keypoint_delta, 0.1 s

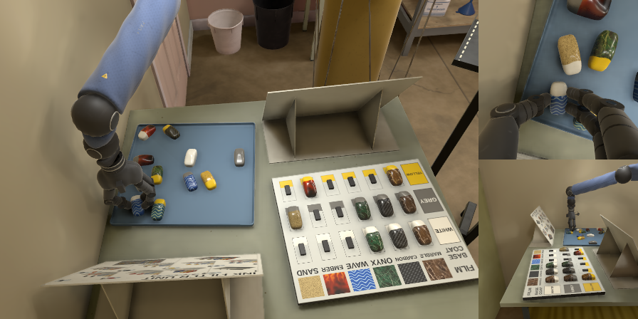R -351 858 528, 0 100 0, 96 0 28, 24, tips 0 -23 176, 15 23 178, -15 23 178. Base. Camera 886, -5 79 61, 100 6 0

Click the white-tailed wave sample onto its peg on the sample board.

R500498500515500504486500496t500525488i500480492m500480492 B500500500
